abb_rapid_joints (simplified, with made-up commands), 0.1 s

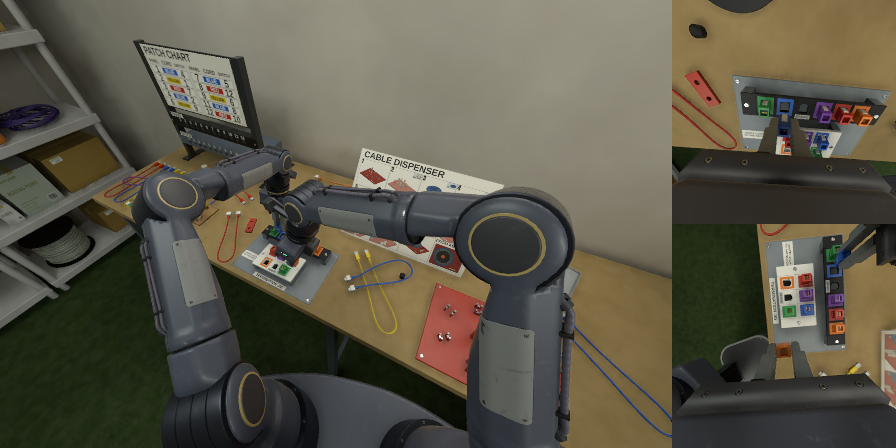R joints -40 49 17 82 -23 53 -10, 389 206 167, 7 26 -96, 97 -26 0, 20. L joints 24 51 32 64 -46 86 -2, 553 322 90, -19 4 -98, -24 -97 1, 16. Torso joints 537. Base. Camera 51 21 691, 66 15 -73, 22 -97 0
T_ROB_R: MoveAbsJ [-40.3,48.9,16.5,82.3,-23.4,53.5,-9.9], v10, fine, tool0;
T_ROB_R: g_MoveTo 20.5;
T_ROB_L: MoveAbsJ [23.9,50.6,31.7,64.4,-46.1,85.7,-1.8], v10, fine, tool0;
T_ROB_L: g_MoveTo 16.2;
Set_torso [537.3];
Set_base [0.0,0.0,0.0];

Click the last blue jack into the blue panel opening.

T_ROB_R: MoveAbsJ [-40.9,49.9,16.5,80.9,-23.4,53.8,-9.7], v80, fine, tool0;
T_ROB_R: g_MoveTo 0.2;
T_ROB_L: MoveAbsJ [24.0,51.7,31.0,64.9,-46.8,84.2,-1.8], v80, fine, tool0;
T_ROB_L: g_MoveTo 0.2;
Set_base [0.0,0.1,0.0];
